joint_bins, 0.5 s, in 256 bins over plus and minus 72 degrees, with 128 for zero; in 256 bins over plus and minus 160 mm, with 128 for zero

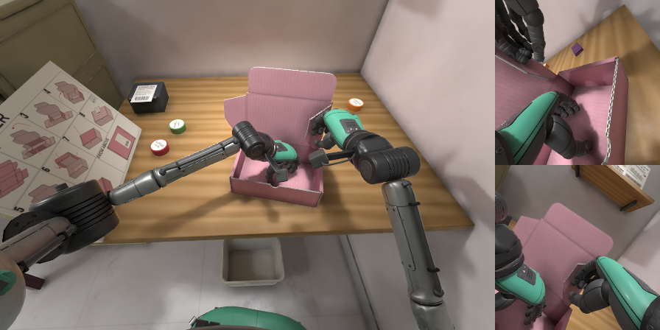R joints 10 12 -15 121 9 -54 10, 537 -99 157, 49 20 -85, 84 18 52, 12, tips 16 33 124, 21 59 125, 4 61 125, -13 61 122, -27 63 109. L joints 49 24 -62 89 43 -55 3, 515 -23 18, 6 2 -100, -64 77 -3, 60, tips 15 -9 124, 21 -84 125, 4 -84 125, -13 -85 122, -28 -87 109. Torso joints 279. Base. Head 8 45. Camera 112 13 529, 63 10 -77, 15 -99 -1

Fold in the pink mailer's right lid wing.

127 117 118 118 79 142 164 36 128 128 128 128 129 128 128 128 128 128 128 128 128 128 128 128 128 128 128 128 128 128 120 128 127 129 128 128 128 128 128 128 128 128 128 128 128 128 128 128 128 128 128 128
